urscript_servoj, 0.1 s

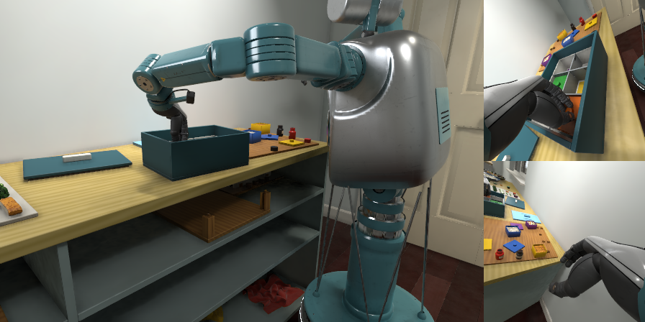R joints -3 147 -22 94 31 57 100, 499 -371 1042, -5 32 -95, 81 57 15, 48, tips 15 15 124, 21 78 126, 4 78 125. L joints 80 99 -76 90 131 -68 -73, 403 514 876, 0 -4 -100, -59 81 -3, 7, tips 15 -36 124, 25 -57 126, 6 -58 125. Torso joints 197. Base. Camera -266 1022 1068, 63 -73 -27, -75 -66 2
servoj([-0.0468, 2.5654, -0.3757, 1.6401, 0.5366, 1.0002, 1.7374]) # right
rq_move(128) # right
set_thumb([0.015, 0.015, 0.124]) # right
set_index([0.021, 0.078, 0.126]) # right
set_middle([0.004, 0.078, 0.125]) # right
servoj([1.3982, 1.7259, -1.3236, 1.5622, 2.2948, -1.1852, -1.2806]) # left
rq_move(236) # left
set_thumb([0.015, -0.036, 0.124]) # left
set_index([0.025, -0.057, 0.126]) # left
set_middle([0.006, -0.058, 0.125]) # left
set_torso([0.197])
set_base([0.000, 0.000, 0.0000])

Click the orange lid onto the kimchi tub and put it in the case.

rq_move(127) # right
set_thumb([0.016, 0.015, 0.124]) # right
set_middle([0.004, 0.079, 0.125]) # right
servoj([1.3906, 1.7231, -1.3362, 1.5600, 2.3008, -1.1690, -1.2948]) # left
rq_move(255) # left
set_thumb([0.017, -0.049, 0.120]) # left
set_index([0.022, -0.051, 0.123]) # left
set_middle([0.006, -0.052, 0.123]) # left
set_base([0.000, 0.000, -0.0001])
